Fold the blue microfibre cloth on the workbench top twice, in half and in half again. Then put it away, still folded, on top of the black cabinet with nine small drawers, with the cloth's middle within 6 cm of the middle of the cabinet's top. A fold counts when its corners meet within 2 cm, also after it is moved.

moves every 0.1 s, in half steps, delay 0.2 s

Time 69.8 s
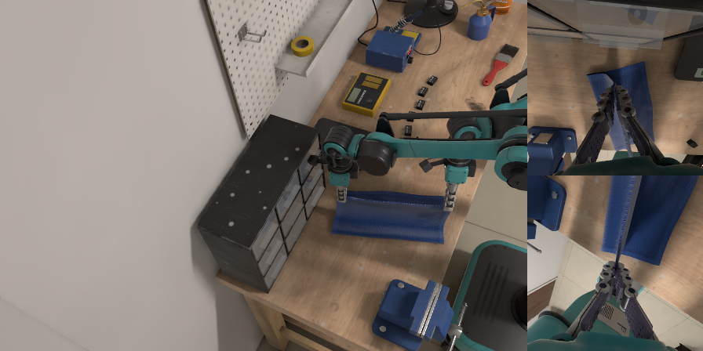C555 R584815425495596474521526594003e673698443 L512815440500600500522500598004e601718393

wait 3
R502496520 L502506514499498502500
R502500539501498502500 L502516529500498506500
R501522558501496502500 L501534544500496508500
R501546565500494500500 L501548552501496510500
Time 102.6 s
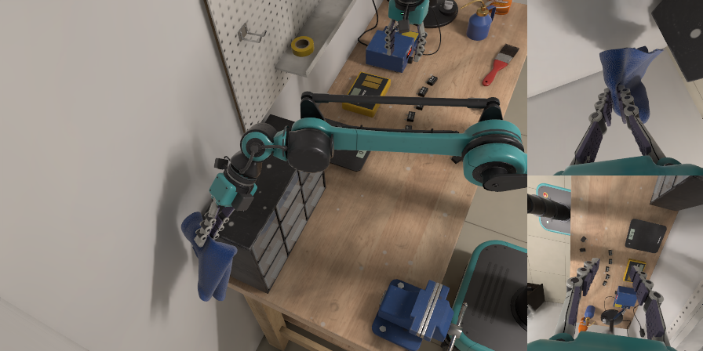C555 R559734496500600500413500550060e659653458 L433736373441570459557572540011e577693379

hold
hold
hold
hold
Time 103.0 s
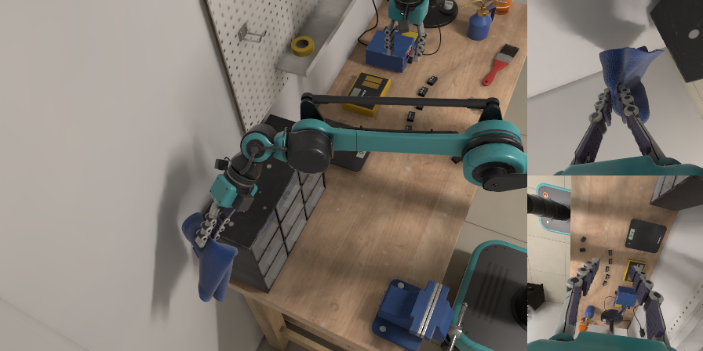C555 R559734496500600500413500550060e659653458 L433737373442570459557571541011e577693379

L504494501
hold
hold
hold
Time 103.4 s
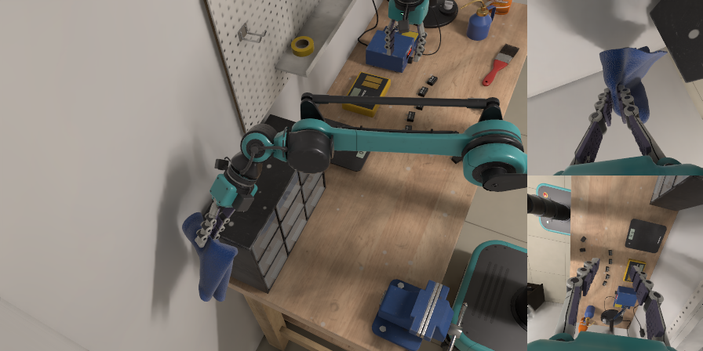C555 R559734496500600500413500550060e659653458 L434737373442570459557571541011e577693379

hold
hold
hold
hold
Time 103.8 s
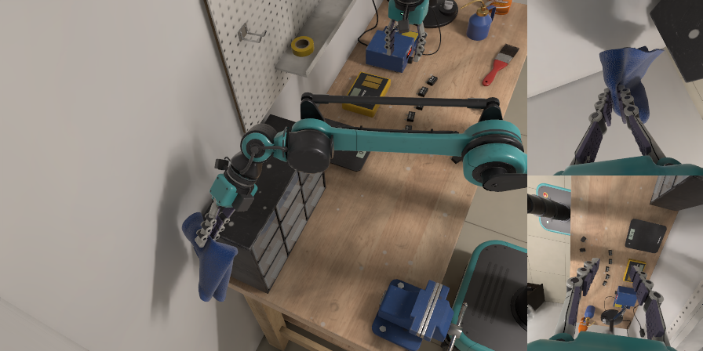C555 R559734496500600500413500550060e659653458 L434737373442570459557571541011e577693379

L504494501500498500500
hold
hold
L504496501
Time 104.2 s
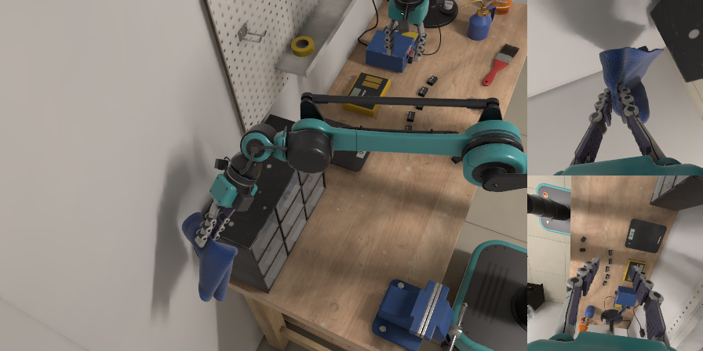C555 R559734496500600500413500550060e659653458 L434737373442570459557571541011e577693379

hold
hold
L512504517
L519514536
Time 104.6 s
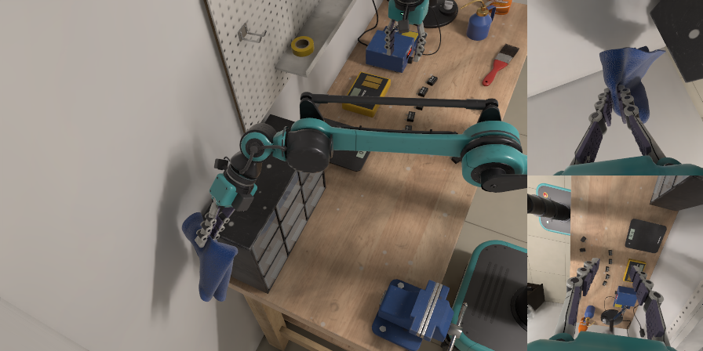C555 R559734496500600500413500550060e659653458 L434737373442570459557571541011e577693380

L529526560500496500500
L536532577502492499500
L539538586502488499500
L540540590502488499500
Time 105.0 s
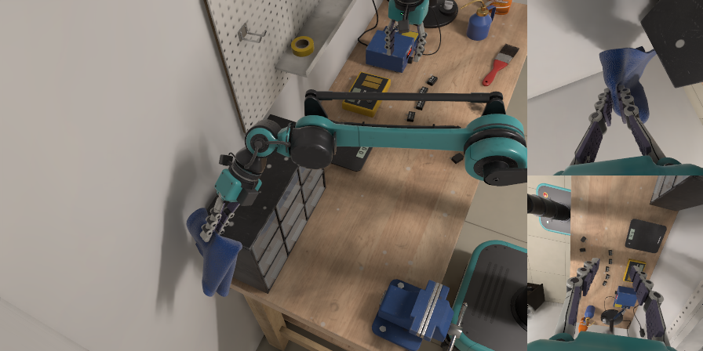C555 R559734496500600500413500550060e659653458 L436740379442570458557571541011e578691381

L542542590500486500500
L544542589500486500500
L547540590500486500500
L547534590501486498500
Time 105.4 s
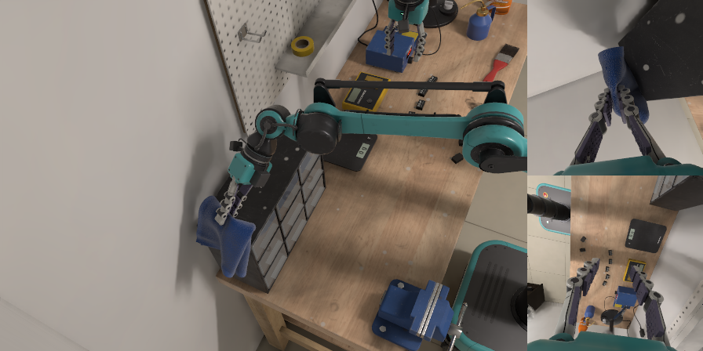C555 R559734496500600500413500550060e659653458 L442747393445570455554571545011e580692388

L549526592501486498500
L550518594502486499500
L552512595500486500500
L554508594500486500500
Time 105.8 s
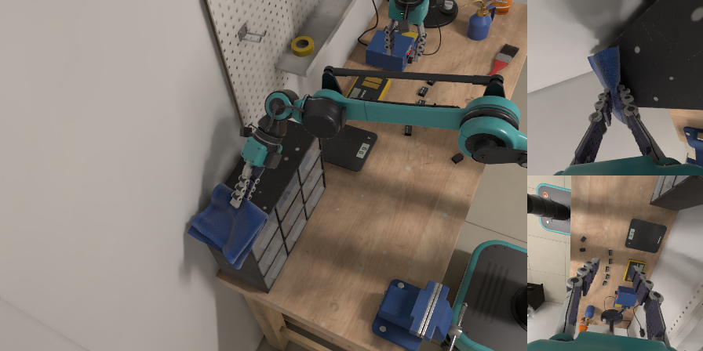C555 R559734496500600500413500550060e659653458 L449754408449571451551570549011e580696396

L556506594500488500500
L557504591500488500500
L557502585
L555500575
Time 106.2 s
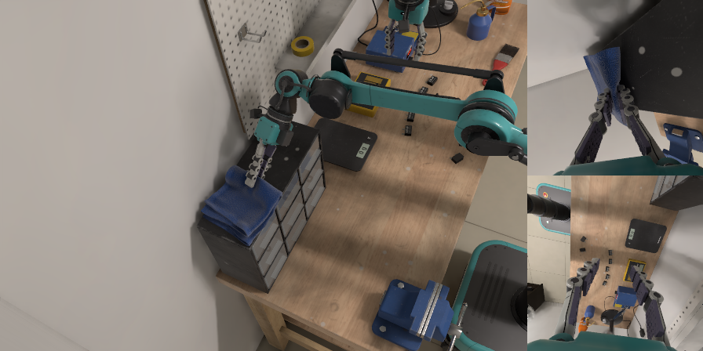C555 R559734496500600500413500550060e659653458 L458756423453571448547571553011e582701404

L548500561
L539498546
L526498530
hold
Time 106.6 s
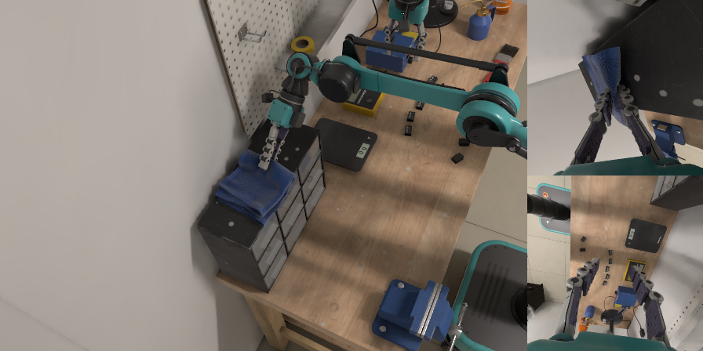C555 R559734496500600500413500550060e659653458 L466756435454571446546571554011e585703411

hold
hold
hold
hold
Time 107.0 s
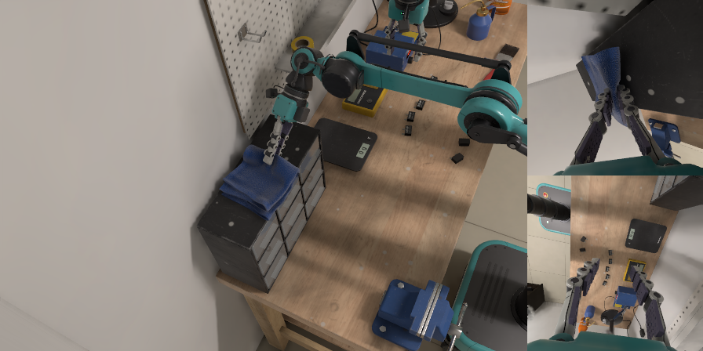C555 R559734496500600500413500550060e659653458 L468756438454571446546571554011e586703412

hold
L503496497
hold
hold
L503496497
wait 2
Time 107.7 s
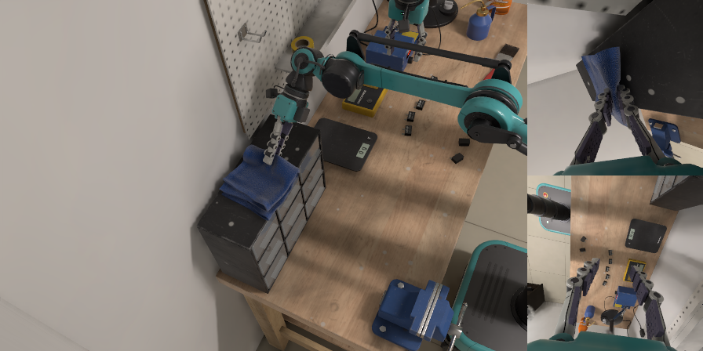C555 R559734496500600500413500550060e659653458 L468756438454571446546571554011e586702412

L500486494514496498500
L496474489527492498500
L492462481539488496500
L490456476542486495500
L489452472546484494500
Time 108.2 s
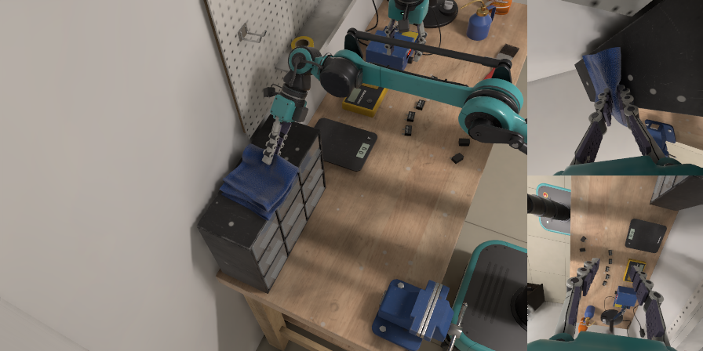C555 R559734496500600500413500550060e659653458 L467755437456575451545566560011e586701411

L487452471546484494500
L486454469548484494500
L486458467549484495500
L485458465549484495500
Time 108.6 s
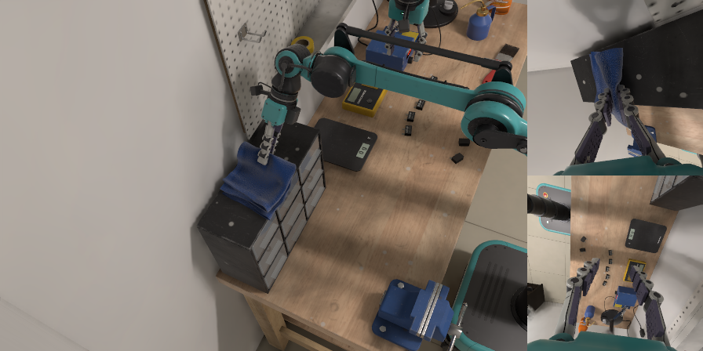C555 R559734496500600500413500550060e659653458 L465748433463587468541546578010e584696404

L484460463547484496500
L482462462546486494500
L482466462546486494500
L483472465544486495500
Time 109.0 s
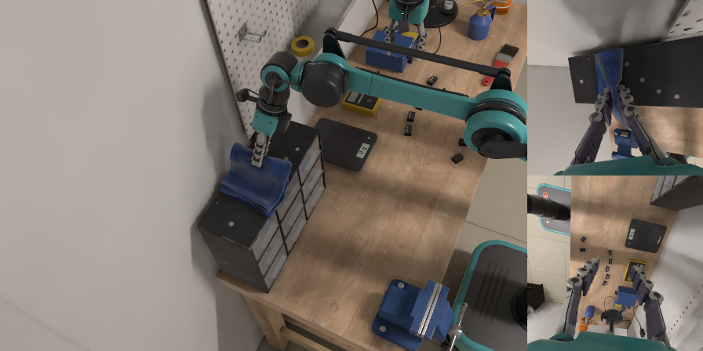C555 R559734496500600500413500550060e659653458 L462742428468594489535523591010e582692396

L489476470541486496500
L494482481529490498500
hold
hold
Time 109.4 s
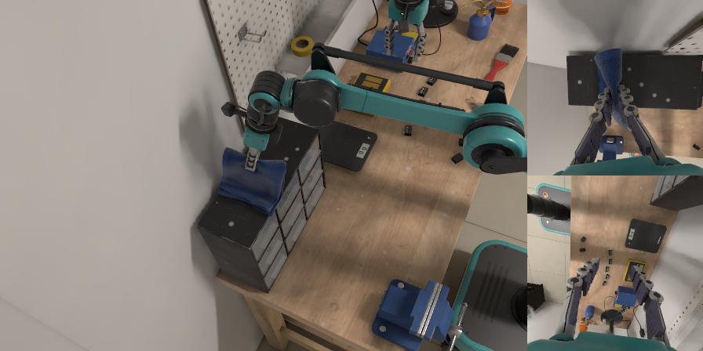C555 R559734496500600500413500550060e659653458 L458738422471595509528499596010e580692388

hold
R502498501
hold
hold
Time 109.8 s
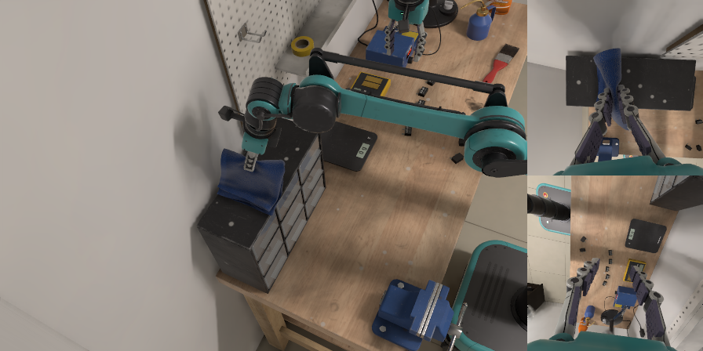C555 R559734496500600500413500550060e659653458 L458737421471595513527495596010e579691386

hold
L509498501
hold
hold
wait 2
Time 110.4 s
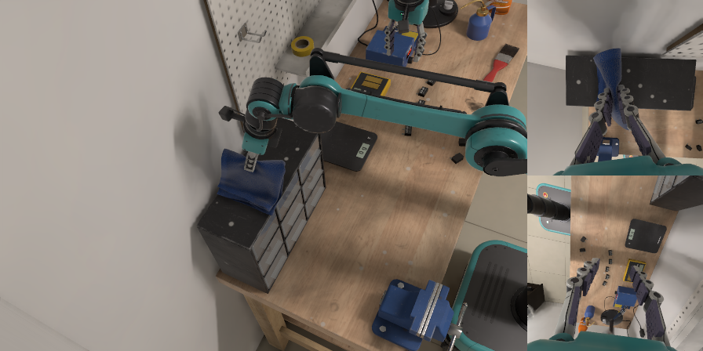C555 R559734496500600500413500550060e659653458 L458737421471595513527495596010e580690385

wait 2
L513506515499502498500
L522516531499504496500
L529532548497506497500
L534542555496506495500
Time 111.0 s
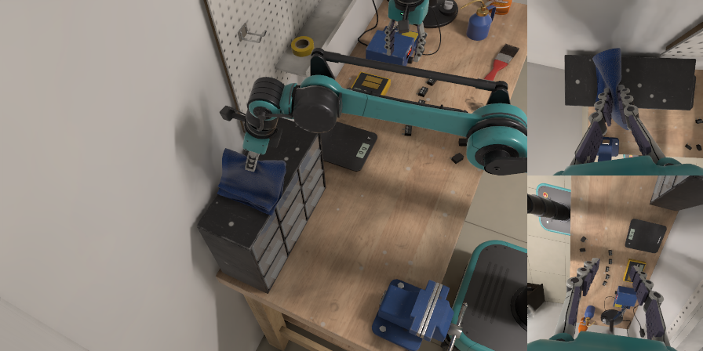C555 R559734496500600500413500550060e659653458 L459738422472595513527495596010e580689386

L534552556494506495500
L533556553494508494500
L529558546
L526556538496506495500
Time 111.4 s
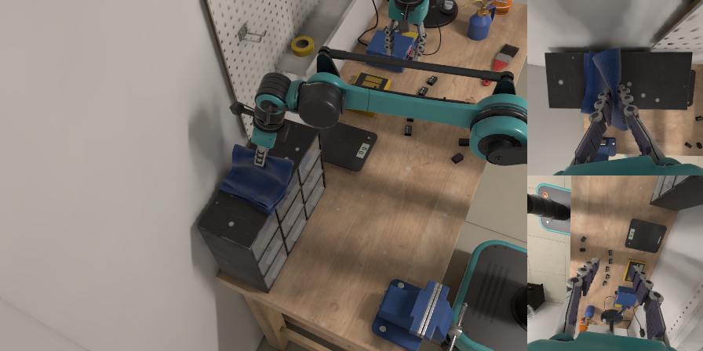C555 R559734496500600500413500550060e659653458 L464746431474596511530497595010e582687389

L521548529496506495500
L517538522496506495500
L510522514
L506510506
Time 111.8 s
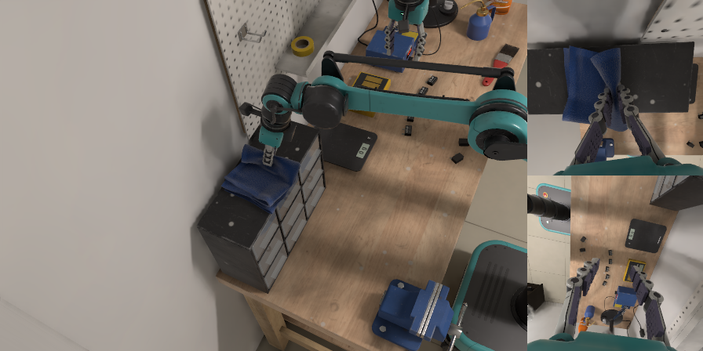C555 R559734496500600500413500550060e659653458 L467755437477597509534499594010e583688392

hold
L504498501500502500500
hold
hold
hold
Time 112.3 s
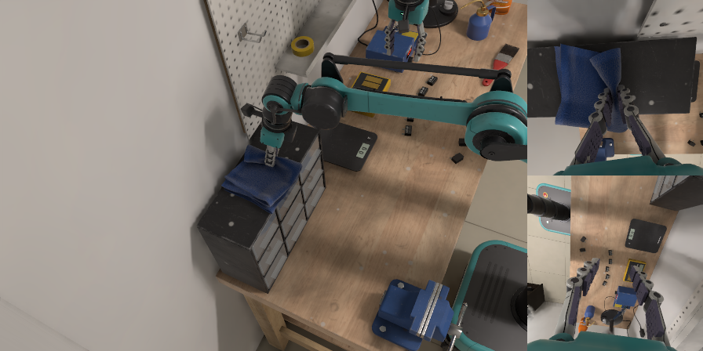C555 R559734496500600500413500550060e659653458 L468757438479597509535499594010e582690394

L500482494
L498466486
L495446476502498499500
L494434468504492501500
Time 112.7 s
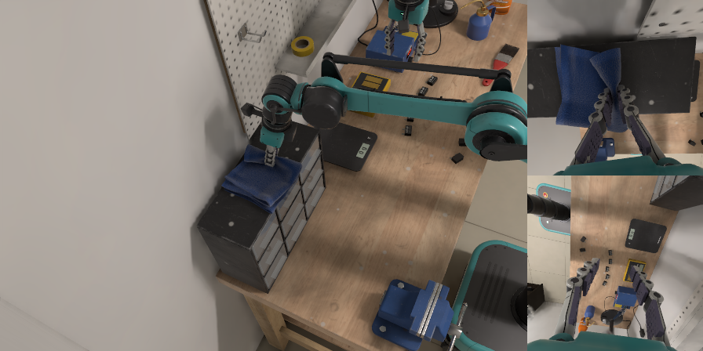C555 R559734496500600500413500550060e659653458 L468757438479597509535499594010e582691394

L493424464510480499500
L495418464515470500500
L499414463519462500500
L505414461521458500500
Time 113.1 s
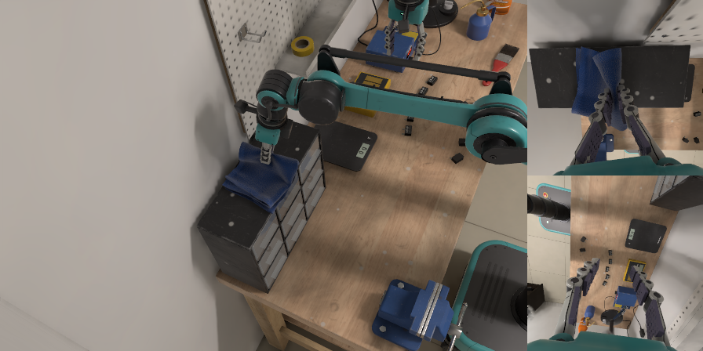C555 R559734496500600500413500550060e659653458 L466746433479597510529496596010e582690391

L512416459521456500500
L521416458521454500500
L531422459520454498500
L546430459520456498500
